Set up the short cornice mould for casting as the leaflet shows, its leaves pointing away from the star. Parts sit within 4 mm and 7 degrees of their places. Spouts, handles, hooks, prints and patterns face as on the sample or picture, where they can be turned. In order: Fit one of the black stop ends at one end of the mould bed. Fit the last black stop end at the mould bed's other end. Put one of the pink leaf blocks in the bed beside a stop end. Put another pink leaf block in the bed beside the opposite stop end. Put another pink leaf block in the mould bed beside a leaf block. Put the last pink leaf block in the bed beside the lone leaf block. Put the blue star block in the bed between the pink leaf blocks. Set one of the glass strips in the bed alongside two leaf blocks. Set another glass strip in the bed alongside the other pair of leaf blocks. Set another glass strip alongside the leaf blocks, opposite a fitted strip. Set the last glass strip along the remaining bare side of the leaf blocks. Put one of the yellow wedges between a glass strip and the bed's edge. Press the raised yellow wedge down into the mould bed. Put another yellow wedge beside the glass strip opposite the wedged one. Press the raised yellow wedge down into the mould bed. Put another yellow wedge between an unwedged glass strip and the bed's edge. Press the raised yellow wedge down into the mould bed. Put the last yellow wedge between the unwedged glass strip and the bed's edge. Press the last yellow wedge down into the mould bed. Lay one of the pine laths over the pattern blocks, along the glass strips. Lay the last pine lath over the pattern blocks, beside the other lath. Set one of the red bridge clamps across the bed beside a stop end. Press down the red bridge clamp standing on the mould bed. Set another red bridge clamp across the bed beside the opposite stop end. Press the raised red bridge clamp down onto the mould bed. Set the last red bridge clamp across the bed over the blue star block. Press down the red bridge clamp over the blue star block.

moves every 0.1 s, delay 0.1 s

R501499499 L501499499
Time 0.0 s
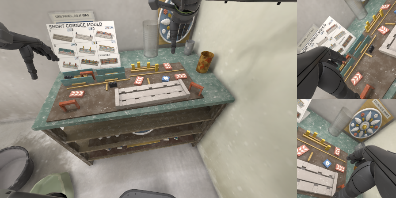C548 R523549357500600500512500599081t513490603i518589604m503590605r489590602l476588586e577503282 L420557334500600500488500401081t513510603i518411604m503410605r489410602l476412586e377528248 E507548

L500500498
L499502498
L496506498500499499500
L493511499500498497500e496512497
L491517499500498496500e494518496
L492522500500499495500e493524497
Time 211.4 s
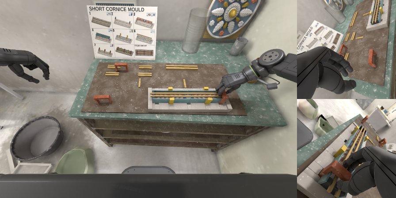C556 R590619336498600502400498498019t512523604i520554605m505554605r491536547l482535543e622549270 L412576321500600500429500430015t512475605i520447606m505447605r491466555l482467550e371552239 E500556

R500483499t501497500i500504500r500499504l500498504
R499484499l500500503
R495489499r500498503
R490494499r500498503l501500501
R487498499r500499503l501500501
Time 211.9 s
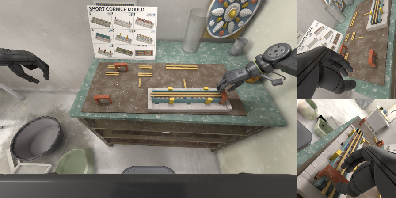C556 R589613336498600502400498498028t513519604i520560605m505560605r491534552l481534547e623547269 L412576321500600500429500430015t512475605i520447606m505447605r491466555l482467550e371552239 E500556

R487500500l500500501
R491504500l500500501
R496508499r500501501l500500501
R499511499
R501512499
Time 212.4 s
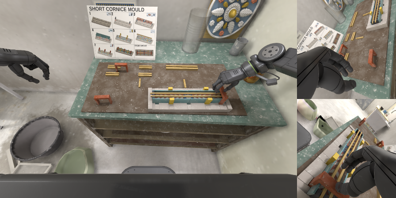C556 R585613336498600502400498498028t513519604i520560605m505560605r492533555l482534549e622548270 L412576321500600500429500430015t512475605i520447606m505447605r491466555l482467550e371552239 E500556

R501515499t499498501
R501516500
R502513500
Rt499496501
R502510499499499501500
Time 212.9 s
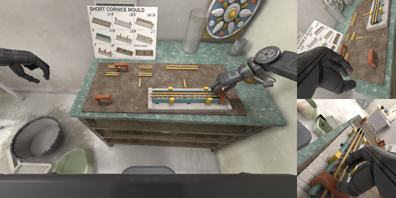C556 R585616337499600503400499498027t513520604i520560605m505560605r492534555l482534549e622549272 L412576322500600500429500430015t512475605i520447606m505447605r491466555l482467550e372552240 E500556

Rt500496502
hold
R501510499
R501509499 L503501501500499500500t500502500i500498500m500498500
R502501499e500498499 L510507503500495500500t500507500i500493500m500493500
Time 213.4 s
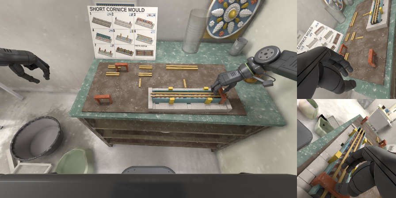C556 R585616337500600502400500497030t513517605i520560605m505560605r492534555l482534549e622549272 L412576322500600500429500430015t512475605i520447606m505447605r491466555l482467550e372552240 E500556

R502492498500501502500e502495496 L517515506500489500500
R499483497500504502500t500500501e504493492 L524522509500484500500
R496475493500508501500t500501500 L528527510500480500500
R491476488500513500500t500502499 L530530509501478500500
R488482486500518500500 L531532510501477500500
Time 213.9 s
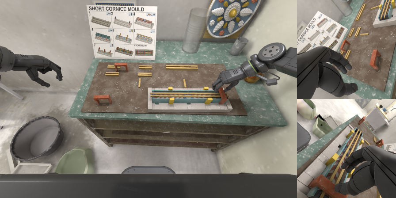C556 R584611336499600502400499502031t512517606i520560605m505560605r492534555l482534549e623546268 L418583324500600499442499419029t512481605i520440606m505440605r491466555l482467550e371551240 E500556

R487487485500521500500 L533532511501477500500
R487489485499521500500 L533532511501477500500
R487490484499521501500 L533533511501478500500
R486491484499521501500 L532533511501478500500
R486492484500522500500 L532534511501477500500e519489555
